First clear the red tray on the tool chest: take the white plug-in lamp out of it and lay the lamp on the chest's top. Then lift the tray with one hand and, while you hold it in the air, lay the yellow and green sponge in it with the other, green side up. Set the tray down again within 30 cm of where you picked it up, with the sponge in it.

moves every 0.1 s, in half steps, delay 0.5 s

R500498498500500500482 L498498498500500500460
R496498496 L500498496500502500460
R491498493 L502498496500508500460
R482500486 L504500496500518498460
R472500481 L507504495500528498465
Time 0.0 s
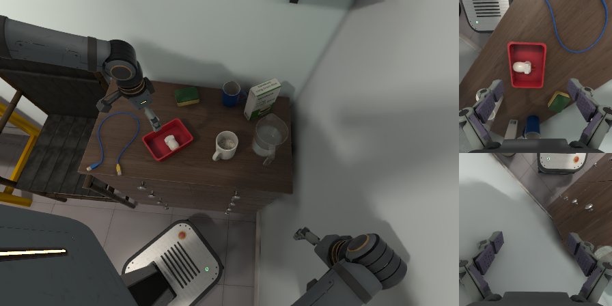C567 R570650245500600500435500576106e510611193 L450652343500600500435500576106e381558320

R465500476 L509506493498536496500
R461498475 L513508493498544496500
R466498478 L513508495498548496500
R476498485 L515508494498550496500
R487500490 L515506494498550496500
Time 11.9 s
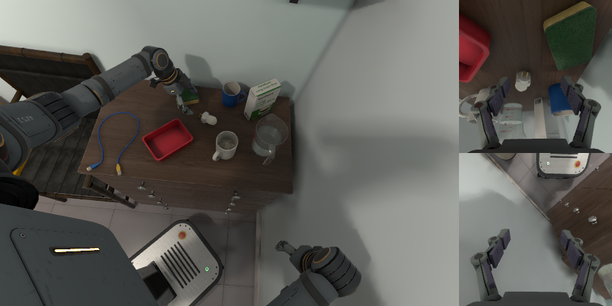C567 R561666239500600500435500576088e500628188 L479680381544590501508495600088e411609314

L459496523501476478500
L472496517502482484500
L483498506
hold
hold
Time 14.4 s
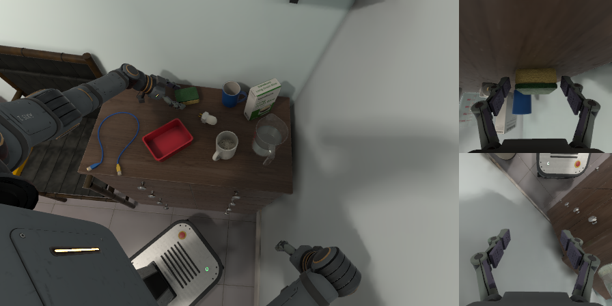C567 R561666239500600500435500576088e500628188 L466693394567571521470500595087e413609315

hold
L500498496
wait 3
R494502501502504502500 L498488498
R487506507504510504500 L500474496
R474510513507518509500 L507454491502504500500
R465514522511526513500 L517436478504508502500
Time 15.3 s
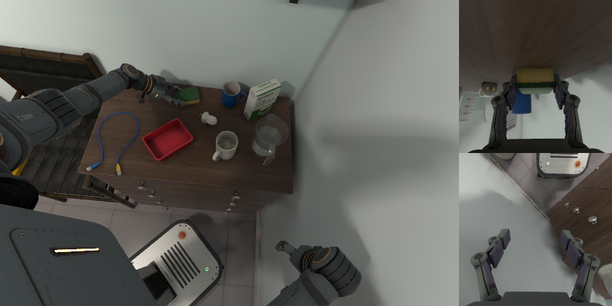C567 R561666239500600500435500576088e500628188 L466693394568571521470500595056e413609315

R456518529514534518500 L533422456506516503500
R452520533514540522500 L552416434508524503500
R452518535516542522500 L569418413510532503500
R455516537516544522500 L578422400511536505500
R459514538516544522500 L583428393513540506500
R461512538515542524500 L583434391513542506500
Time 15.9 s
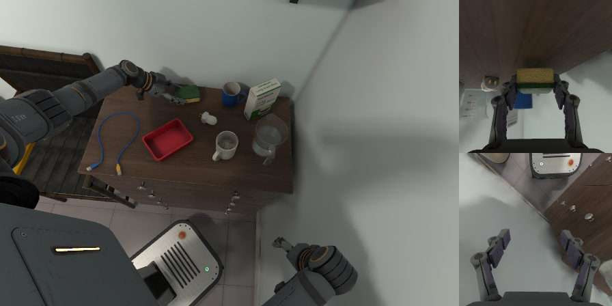C567 R558668242496600503442495581088e499628189 L467687393567571521471499596056e407608313

R465508538517542524500 L584440387513542506500
R469506539518542522500 L584446387513542506500
R473502539518542522500 L586454383515544506500
R475500539517542524500 L586462381515546506500
R479498540517540526500 L586470381515548506500
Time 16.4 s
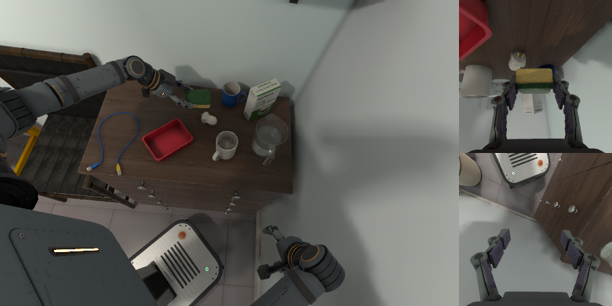C567 R548672249484597516470480593088e495627189 L480671377568573512492491599056e394602310

R483496542519538528500 L585478379515548506500
R487492543518534532500 L585488379515548506500
R491488543520532535500 L583498377515548506500
R497484544522530537500 L583508377515548506500
R501482544522528535500 L581516377516548504500
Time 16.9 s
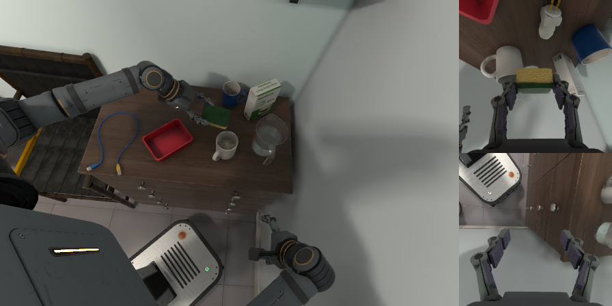C567 R541673258476591533504467594088e493627188 L498661353566575499523481595056e396607305

R505478543522528535500 L577522380516546504500
R507476543522528535500 L567528389514544504500
R511472546522530537500 L555526410510536503500
R515470546522530537500 L538520434508526503500
R517468544520528535500 L523512462
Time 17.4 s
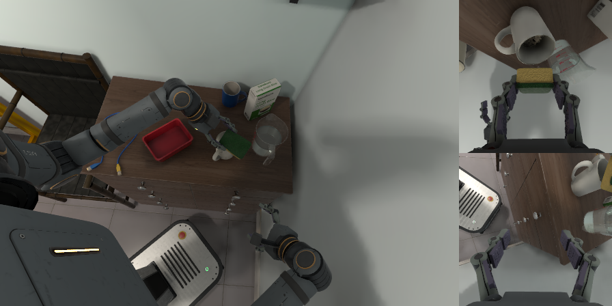C567 R539672268467579552536460584088e496627186 L515660329560579487554472579056e416623288

R519470541519524530500 L508506481502508500500
R517474530514520522500
R512482520510514515500
R505488511 L498498500500500500500
R502494504504504504500
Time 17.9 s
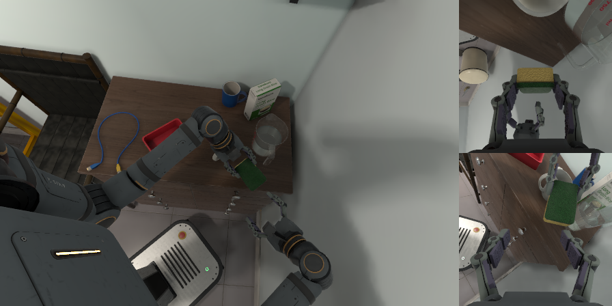C567 R541667277461560570562461568088e501628185 L529665308553582478575467558056e438628267

hold
L498498498
hold
hold
hold
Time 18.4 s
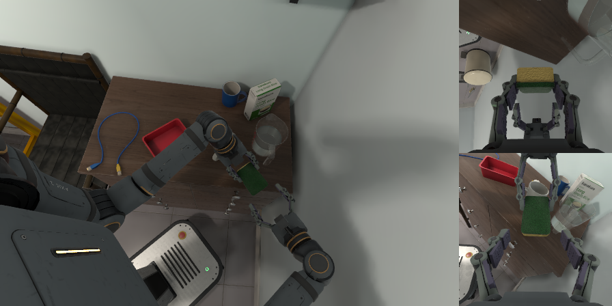C567 R544663284463547580577467555088e504628185 L530666305552582477577467555056e440627264

hold
R496498500 L498498500
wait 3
R498498500 L498498500
hold
hold
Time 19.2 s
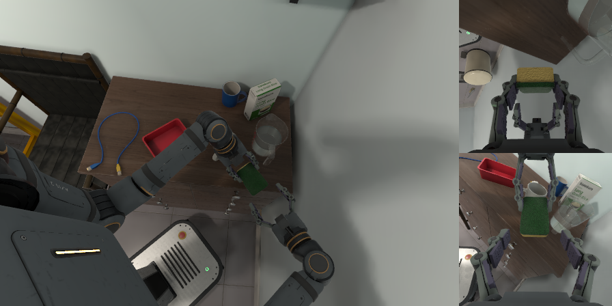C567 R544662284463546581577467554088e504628185 L530666305552583477577467555056e440627264

R495504505
R492512513
R487522527500498500500
R484528536
R481526540
R481522538
R485516528
R488510519
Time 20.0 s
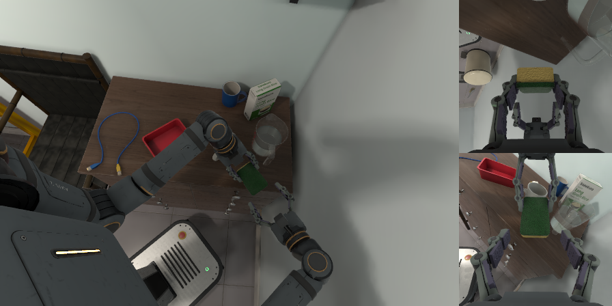C567 R543663285463546581577467554088e503628186 L530666306552583477577467555056e440627265

hold
hold
R498498500
R498498500500500500466
hold
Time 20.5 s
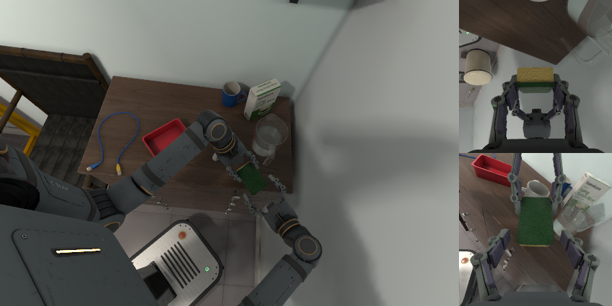C567 R540669293462546580577467555088e502627194 L530666306552583477577467555056e440627265

hold
hold
hold
hold
hold
hold
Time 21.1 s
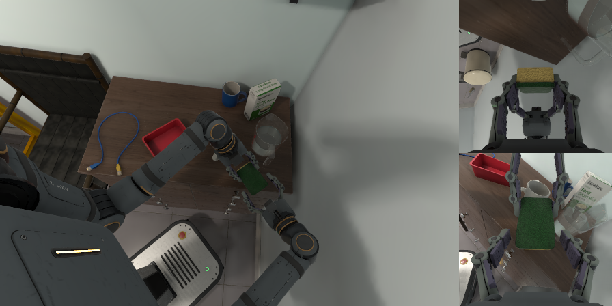C567 R539669294462546580577467555083e501627195 L530666306552583477577467555056e440627265

L498498498500500500519
hold
hold
hold
hold
hold
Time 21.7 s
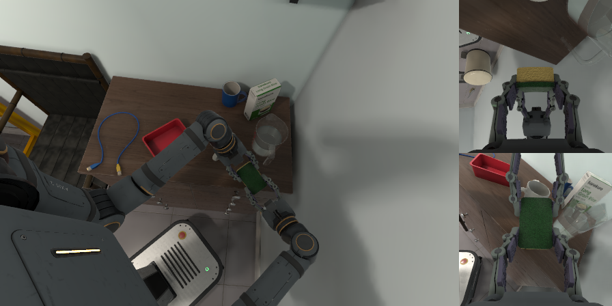C567 R539669294462546580577467555055e501627195 L530666306552583477577467555056e440627265

L496494500
L492488503
L483474506
L473460511500498500500
L460454513498494500460
L452454516496488498460
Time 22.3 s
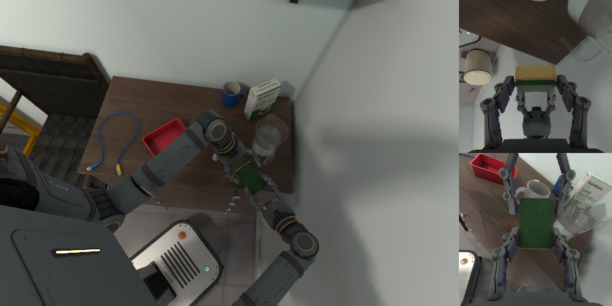C567 R539669294462546580577467555055e501627195 L530666306552583477577467555075e440627264

L444466518495478495460
L440482517491470495500
L438496515489462493467
L436504515489458493500
L434508514489456493500
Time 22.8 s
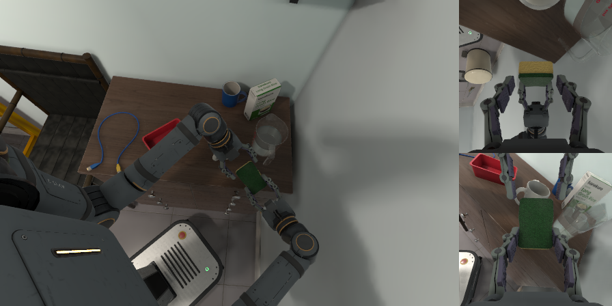C567 R539669294462546580577467555055e501627195 L525660308552582478576467556075e437628267

L434508514489456493500
L434510514487454492500
L434512516487454492500
L434514516489454493500
L434516514489456493500
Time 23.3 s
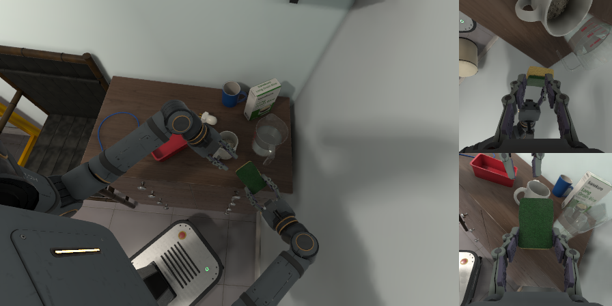C567 R539669294462546580577467555055e501627195 L513657312560579487558469575034e416626272

L434518514489456493500
L436518515489454493500
L436518517489454493500
L434520514489454493500
L434522514489456493500
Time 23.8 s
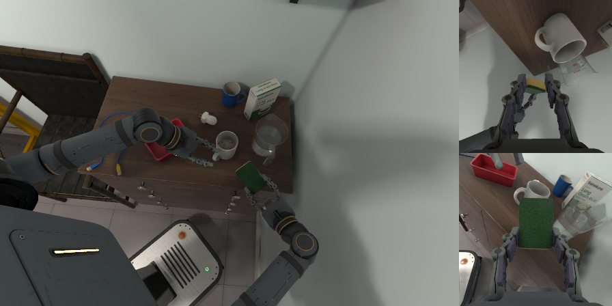C567 R539669294462546580577467555055e501627195 L499660315566575501529474592034e391615278

L434524514489454493500
L434524514489454491500
L434526514489454493500
L434526512487454492500
L434526514487454492500
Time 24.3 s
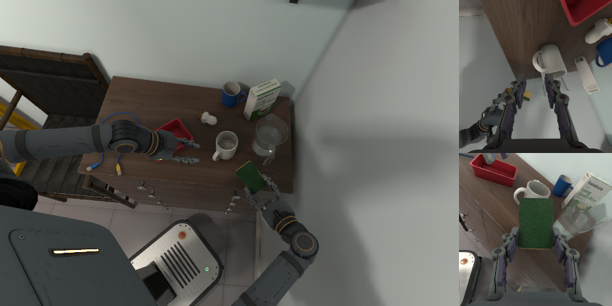C567 R539669294462546580577467555055e501627195 L485664319567572516496482598034e375598285

L436528515489456493500
L438526513491458493500
L448522510493464493500
L461516507495472495500
L475510503496482498500
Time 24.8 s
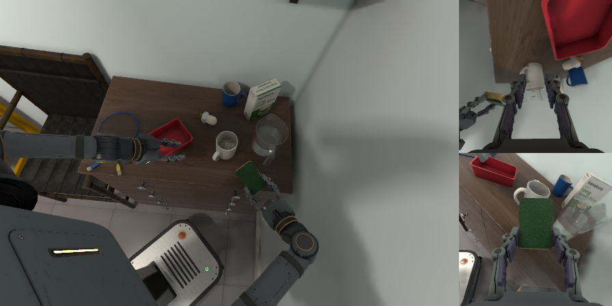C567 R539669294462546580577467555055e501627195 L471670322563571531464491593034e369588287

hold
hold
hold
L498498498
hold
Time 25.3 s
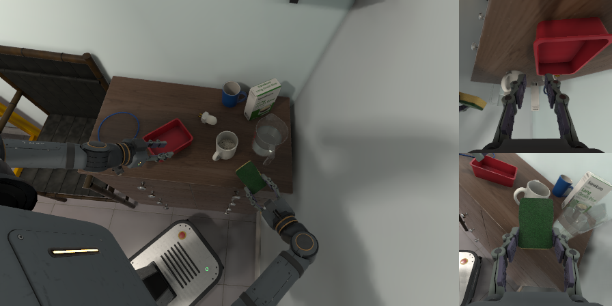C567 R539669294462546580577467555055e502627195 L460675325557570542441499581034e366585283

hold
L500498498
hold
hold
L500508496
L500520496
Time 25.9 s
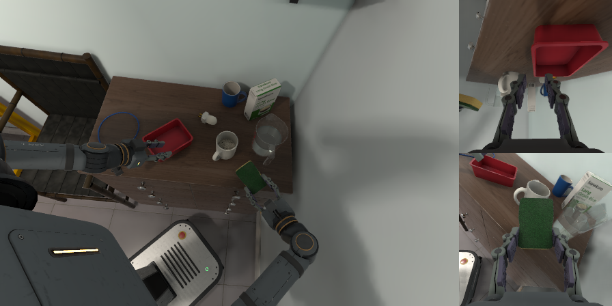C567 R539669294462546580577467555055e502627195 L459676326556571543439500579034e366585282

L500538496498500500500
L501550494
L503554494
L502550496
L500538496
L500526498
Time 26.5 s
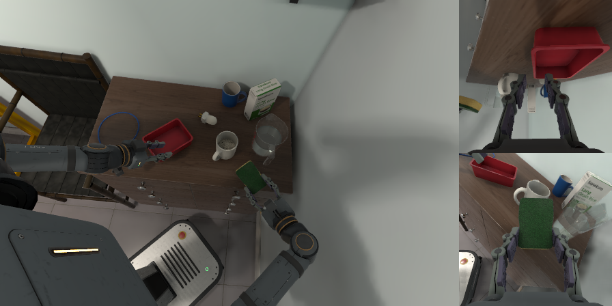C567 R539669294462546580577467555055e501627195 L460678326556571543439500579034e367587280

hold
L498504498500500500500
hold
L498498498500500500466
hold
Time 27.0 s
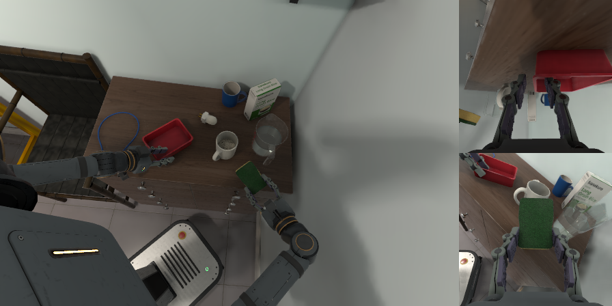C567 R539669294462546580577467555055e501627195 L460688325556571543439500579034e372598269

hold
hold
hold
hold
hold
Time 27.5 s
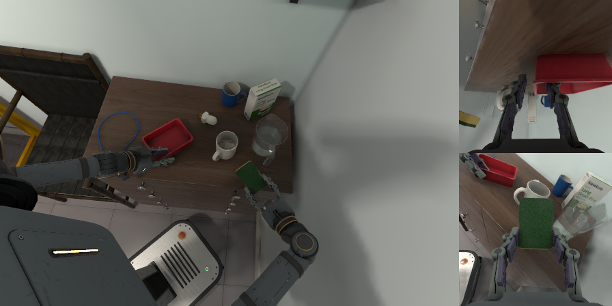C567 R539669294462546580577467555055e502627195 L460690325556571543439501579030e373599268

hold
R500496496 L500490498
R499492494 L500480498
R499486492498500500500 L504464500502502500500
R497480490 L511448507506502503500
R497476488496500502500 L524434519511506505500
R498472486494500501500 L537424530515508508500
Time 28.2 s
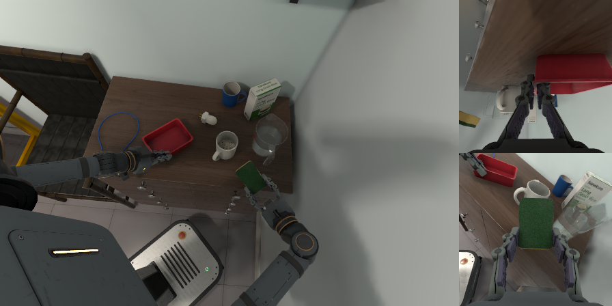C567 R539669294462546580577467555055e502627195 L460690325556571543439501579003e373599268

R498470486494500501500 L553418543519512510500
R498468486494498501500 L565416548523514513500
R498468486494498501500 L571414549524516515500
R498468484494498503500 L573410543526520517500
R496470481492500503500 L575406533524524519500
